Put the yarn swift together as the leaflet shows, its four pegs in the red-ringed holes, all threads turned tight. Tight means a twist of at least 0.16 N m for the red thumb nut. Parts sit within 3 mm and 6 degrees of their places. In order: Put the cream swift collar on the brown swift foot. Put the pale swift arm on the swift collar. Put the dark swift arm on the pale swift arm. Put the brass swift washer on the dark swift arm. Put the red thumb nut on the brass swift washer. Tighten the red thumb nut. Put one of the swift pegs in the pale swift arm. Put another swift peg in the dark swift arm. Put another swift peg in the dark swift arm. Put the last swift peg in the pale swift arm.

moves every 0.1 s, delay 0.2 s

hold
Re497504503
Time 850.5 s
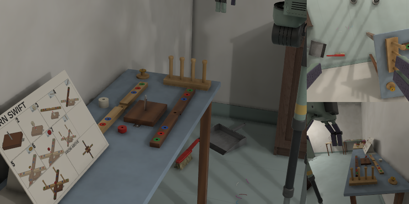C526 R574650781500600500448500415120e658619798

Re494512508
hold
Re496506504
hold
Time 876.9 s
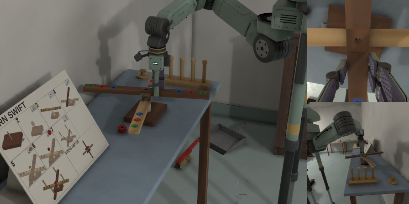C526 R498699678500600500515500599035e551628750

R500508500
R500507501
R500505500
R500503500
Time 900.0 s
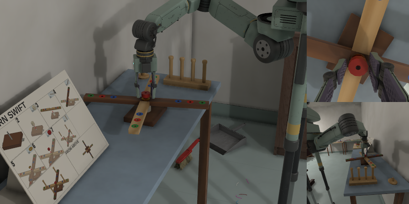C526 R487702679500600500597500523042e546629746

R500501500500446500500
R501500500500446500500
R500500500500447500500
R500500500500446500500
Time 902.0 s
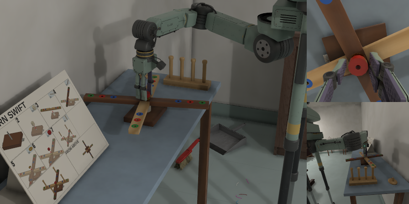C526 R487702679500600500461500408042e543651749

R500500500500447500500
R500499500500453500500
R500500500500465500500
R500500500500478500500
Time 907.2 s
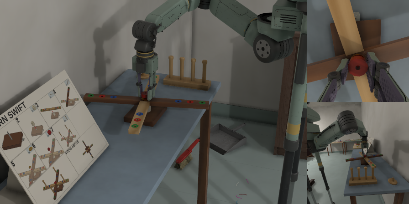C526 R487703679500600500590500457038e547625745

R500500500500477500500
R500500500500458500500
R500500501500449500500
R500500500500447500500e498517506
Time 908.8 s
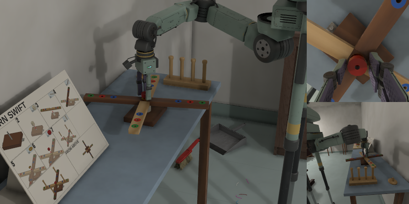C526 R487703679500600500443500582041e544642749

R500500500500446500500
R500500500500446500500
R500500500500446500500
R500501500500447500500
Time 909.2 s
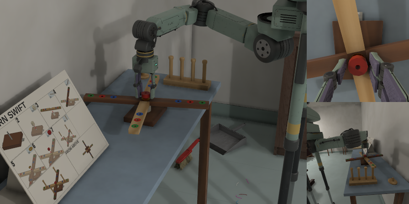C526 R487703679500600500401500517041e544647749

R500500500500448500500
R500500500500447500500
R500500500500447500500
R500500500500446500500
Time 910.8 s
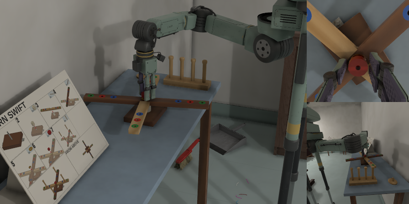C526 R487703679500600500557500418041e543652749

hold
hold
R500500500
R500500500500504500500e499504499
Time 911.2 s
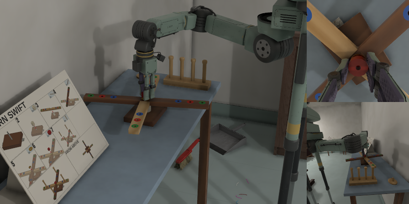C526 R487703679500600500557500418031e543652749

R500500500500522500500
R500500500500542500500
R500500500500551500500
R500500500500553500500
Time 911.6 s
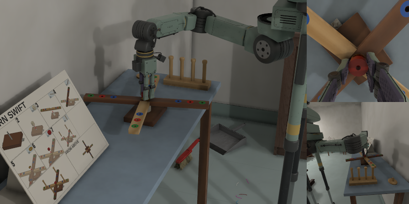C526 R487703679500600500538500407031e543653749

R500500500500554500500
R499500500500553500500
R499500500500554500500e500497500
R499500500500553500500
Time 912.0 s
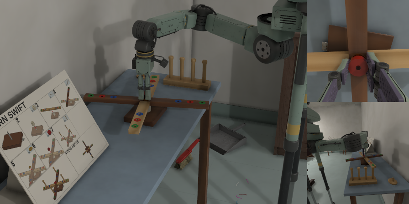C526 R487703679500600500471500404031e543651749

R499500500500554500500
R499500500500553500500
R499500501500554500500
R499500501500553500500
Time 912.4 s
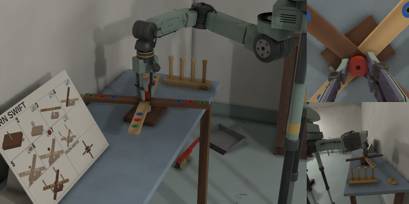C526 R487703679500600500407500464031e543648749

R499500501501553500500
R499500501500554500500
R499500501500554500500e501496500
R499500501500553500500
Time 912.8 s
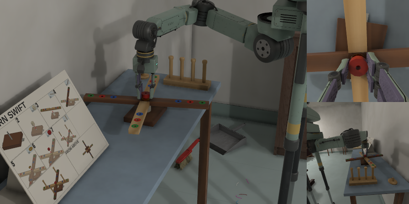C526 R487703679500600500409500541031e544644749

R500500501500553500500
R500500501500553500500
R500500501500554499500
R500500501500555499500
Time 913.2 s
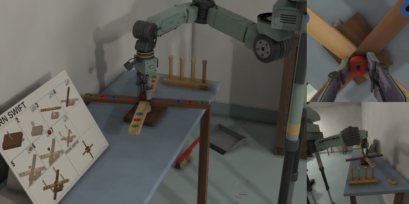C526 R487703679499600500465500594031e544641749

R500500501500554500500
R500500501500553500500
R500500501500554500500
R501500501500554500500
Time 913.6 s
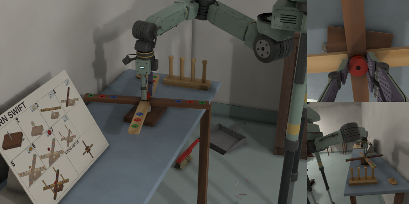C526 R487703679500600500543500590031e545636748

R501500501500553500500e502491498
R501500501500553500500
R501500500500553500500
R501500500500551500500
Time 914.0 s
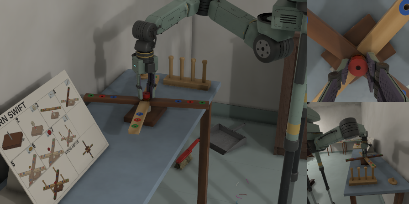C526 R487703679500600500595500532031e546632747

R500500500500541500500
R500500500500529500500
R500500500500515500500
hold
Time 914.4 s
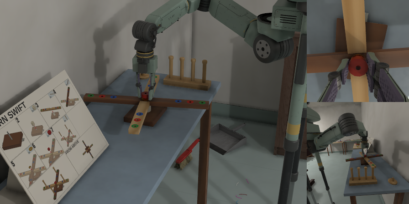C526 R487703679500600500596500471031e546627745

hold
R500500500500500500511
hold
hold
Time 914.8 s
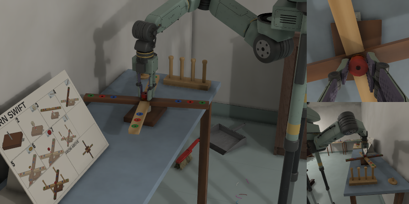C526 R487703679500600500591500458031e546626745

hold
R500500500500496500500
R500500500500478500500
R500500500500460500500
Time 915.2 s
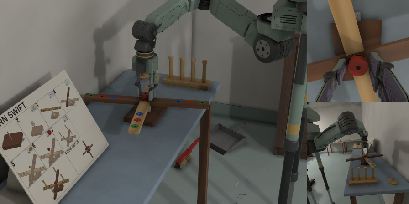C526 R487703679500600500591500458042e546626745

R500500500500451500500e498516506
R500500500500449500500
R500500500500448500500
R500500500500447500500
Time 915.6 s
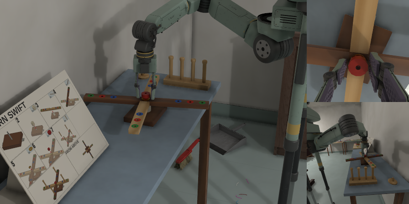C526 R487703679500600500599500517042e546632747

R500500500500448500500
R500500500500448500500
R500501500500449500500
R500500500500448500500
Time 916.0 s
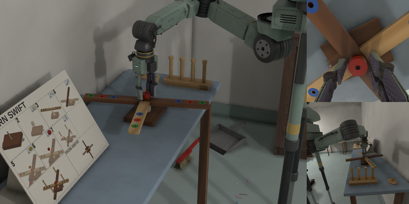C526 R487703679500600500558500581042e545637748

R500500500500447500500
R500500500500448500500
R500500500500448500500
R500500500500448500500e498512501
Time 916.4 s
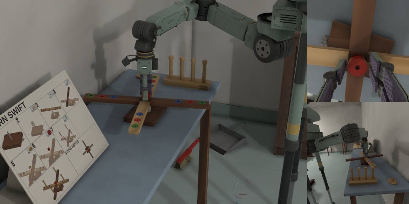C526 R487703679500600500485500599042e544641749

R500500500500448500500
R500500500500448500500
R500500499500447500500
R500500500500450500500
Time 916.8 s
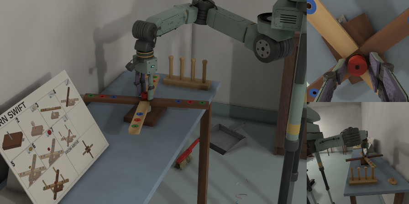C526 R487703679500600500420500560042e544645749

R500500500500460500500
R500500500500472500500
R500500500500485500500
hold
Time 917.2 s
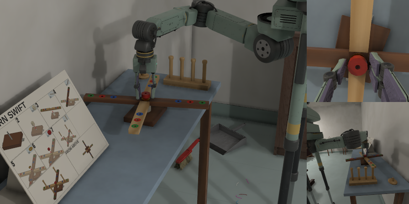C526 R487703679500600500400500499042e543647749

hold
R500500500500501500485
hold
hold
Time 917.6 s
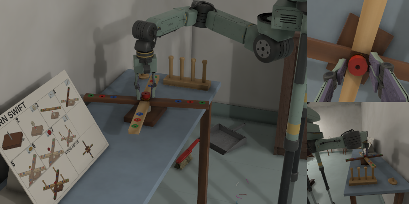C526 R487703679500600500400500490042e543647749

hold
hold
hold
R500500500500504500494
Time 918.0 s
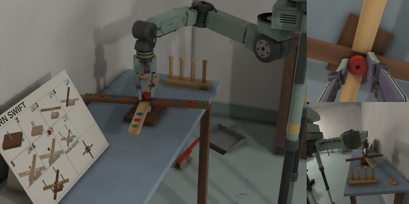C526 R487703679500600500400500491031e543647749

R500500500500523500500
R500501500500543500500
R500501500500553500500
R500501500500554500500e501495500
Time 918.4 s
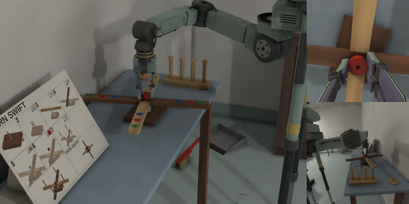C526 R487703679500600500403500524031e544646749

R500500500500554500500
R500500500500555500500
R500500500500556500500
R500500500500556500500
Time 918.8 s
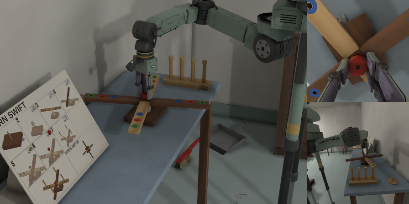C526 R487703679500600500441500581031e544644749

R500500500500556500500
R500500500500554500500e500494498
R500500500500544500500
R499500501500531500500
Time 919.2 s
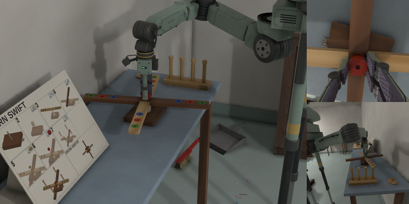C526 R487703679500600500518500598031e545639748

R500500501500516500500
R500500501
hold
hold
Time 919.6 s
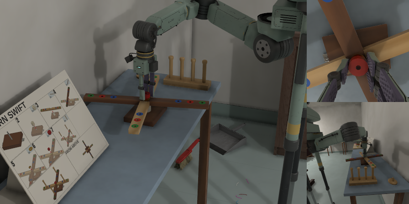C526 R487703679500600500554500584031e545637748

R500500501500505500490
R500500501500509500500
R501500501500507500500
hold
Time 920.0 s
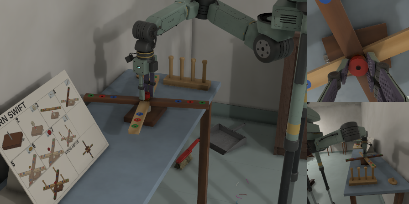C526 R487703679500600500558500582031e545637748

R501500501500501499500
hold
hold
hold
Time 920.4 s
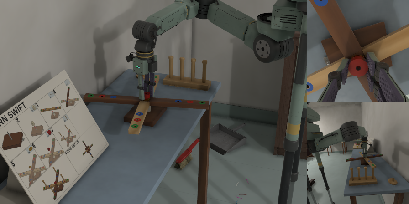C526 R487703679500600500561500579030e545637748

R501500500500508500500
R501500500500515500500
R501500500500511499500
R502500500500505499500
hold
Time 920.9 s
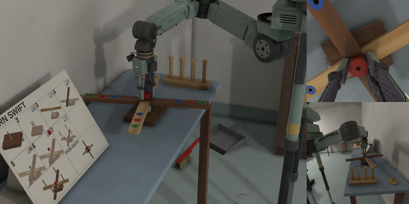C526 R486703679499600500570500571030e545636748

hold
R502500499500506500500
R502500499500512500500
R502500499500510499500
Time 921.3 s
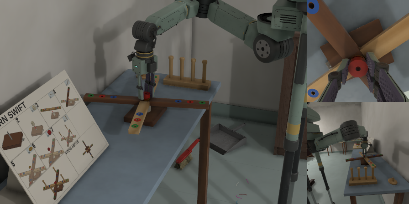C526 R486703679500600500572500570030e545636748

hold
hold
R501500499499501499518
hold
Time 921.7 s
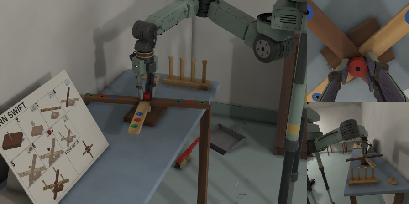C526 R487703679499600501579500561030e545635748

hold
hold
hold
hold
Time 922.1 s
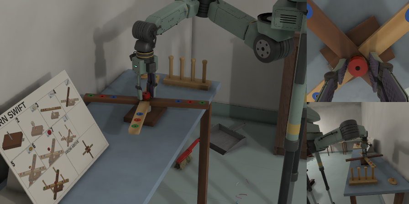C526 R487703679500600500579500561044e545635748

R500498500
R501489500
R502478504500499500496
R505469516500496500500
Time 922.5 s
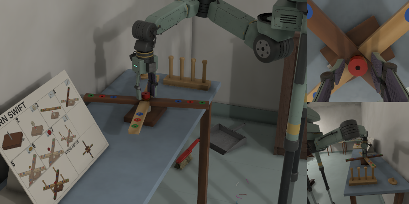C526 R487702679500600500579500561048e545635748

R509465530500493500500
R514473542500491500500
R517482549500490500500
R517489552500489500500
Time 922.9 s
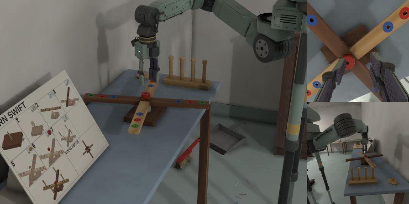C526 R491688691500600500574500568044e556629754

R517493552500489500500e538509523
R518497553501489499500
R518499554501489499500
R518500554501489500500
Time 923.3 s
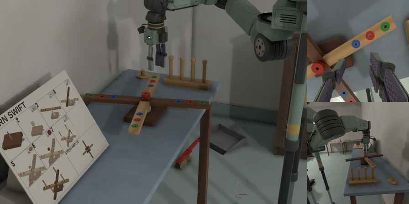C526 R499685713500600500561501579044e573632764

R517501553500489500500
R517502553500489499500
R517502554501489499500
R517503550501490500500
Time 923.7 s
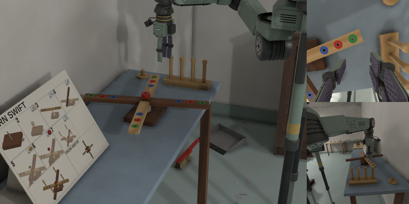C526 R506685733500600499549501587044e586635769

R515505543500491500500
R510508530500493500500
R505510516
R501506506501499500500
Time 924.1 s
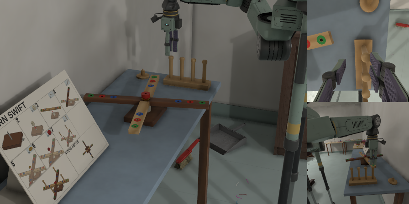C526 R513687755500600499536501593044e601641772

hold
hold
hold
R500515499e500512502
R500530500
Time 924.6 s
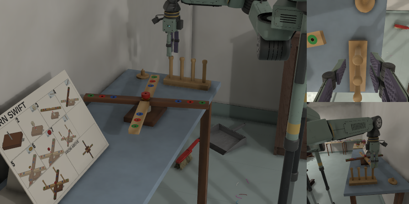C526 R513689756500600500535500594044e601641772

R500536500
R500535500
R500527500
R500520500
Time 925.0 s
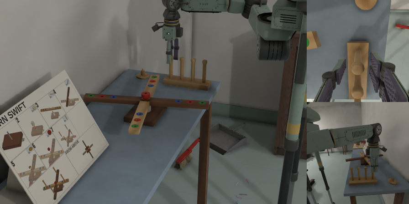C526 R513701756500600500535500594044e602649773

R500510500
hold
hold
hold
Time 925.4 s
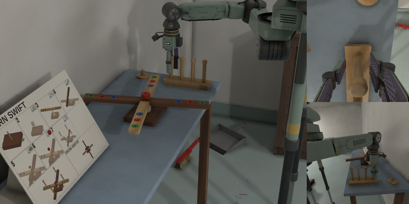C526 R513708756500600500535500594044e602652773

hold
R500500500500500500460
R500500500500500500460
R500500500500500500460
R500500500500500500461
hold
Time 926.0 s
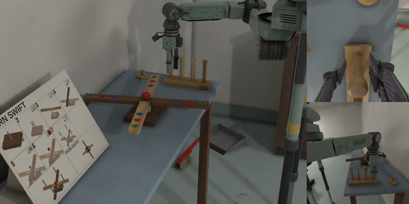C526 R513708756500600500535500594036e602652773

hold
hold
hold
R500498500
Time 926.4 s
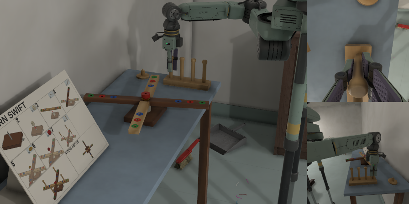C526 R513708756500600500535500594014e602652773

R500490500
R500479499
R499466494
R496456487
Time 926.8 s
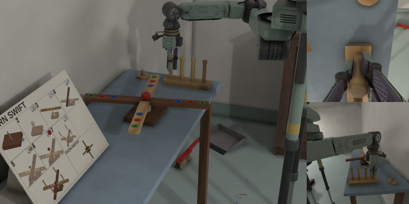C526 R513706756500600500535500594013e602651773

R493456475
R490462465
R489472458
R487478452
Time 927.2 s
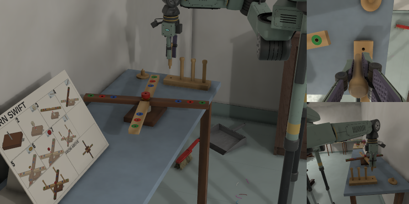C526 R511687748500600500535500594013e596639771

R487484451
R486488449
R487491449e466491488
R487494448
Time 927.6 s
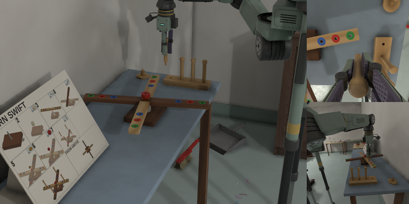C526 R505678728500600500535500594013e583632767

R486496447
R485498447
R486498449
R486499449
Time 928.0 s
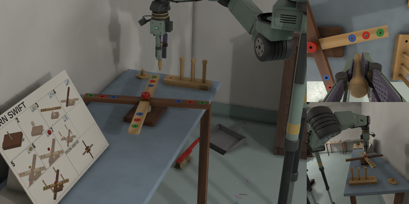C526 R499676705500600500535500594013e567627760

R486501449
R487502448
R486502448e464498468
R486503448e465500466
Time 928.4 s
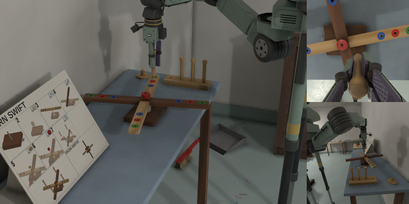C526 R493676683500600500535500594013e551624748

R486505448e467500464
R486506448e469500462
R487509449
R487512450
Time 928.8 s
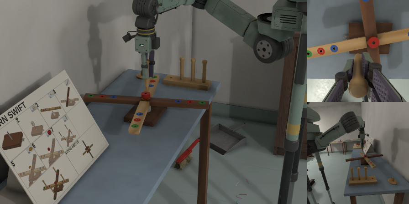C526 R487677663500600500535500594013e540624736

R488518457
R490522465
R494521480
R498516492
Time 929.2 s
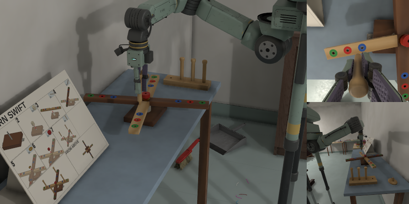C526 R481684640500600500535499594013e526627717

R500509499
hold
hold
hold
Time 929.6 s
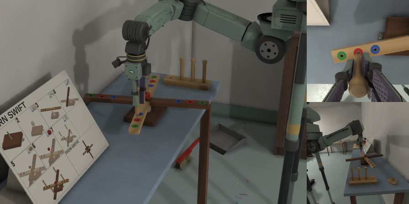C526 R480690636500600500535500594013e525629715

hold
hold
R500499501
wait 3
R500504500
